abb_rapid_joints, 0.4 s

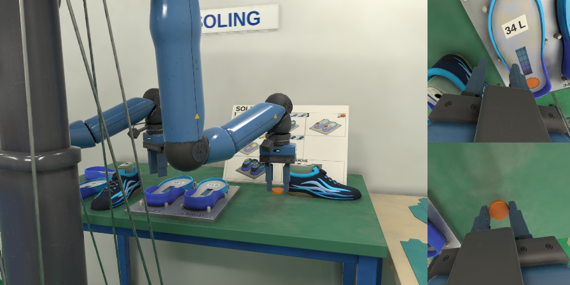R joints 21 -5 114 0 -110 -31, 380 -329 912, 0 -1 -100, 19 -98 1, 35. L joints -33 -7 120 0 -113 11, 332 49 929, 0 0 -100, -39 -92 0, 42. Torso joints 763. Base. Camera -559 -637 1205, 87 47 -17, 47 -88 -2
T_ROB_R: MoveAbsJ [20.6,-4.5,114.4,-0.3,-109.6,-31.4], vmax, fine, tool0;
T_ROB_R: g_MoveTo 35.3;
T_ROB_L: MoveAbsJ [-33.5,-6.5,119.6,0.3,-113.2,10.8], vmax, fine, tool0;
T_ROB_L: g_MoveTo 42.5;
Set_torso [762.9];
Set_base [0.0,0.0,0.0];

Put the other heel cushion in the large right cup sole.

T_ROB_R: MoveAbsJ [6.3,-15.7,127.9,0.3,-111.0,-17.0], vmax, fine, tool0;
T_ROB_R: g_MoveTo 29.7;
T_ROB_L: MoveAbsJ [-17.5,-1.6,113.2,0.0,-111.7,-36.3], vmax, fine, tool0;
Set_base [-0.1,0.0,0.0];
